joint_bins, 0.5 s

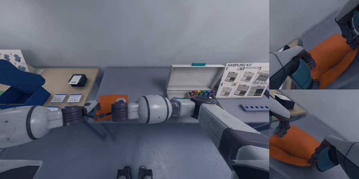R joints 63 23 -89 127 15 -101 89, 445 98 55, 0 0 -100, 100 6 0, 0, tips 21 53 153, 32 62 155, 7 59 154. L joints 61 77 -89 139 14 -64 85, 436 282 41, 1 0 -100, -100 -4 -1, 45, tips 21 -26 153, 30 -91 155, 6 -91 154. Torso joints 546. Base. Head 0 50. Camera 136 0 670, 64 0 -77, 0 -100 0

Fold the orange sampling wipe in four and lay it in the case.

128 128 128 128 128 128 128 0 128 128 128 128 128 128 128 128 128 125 126 127 125 123 130 130 96 128 128 128 128 128 128 128 128 128 128 128 128 128 128 128
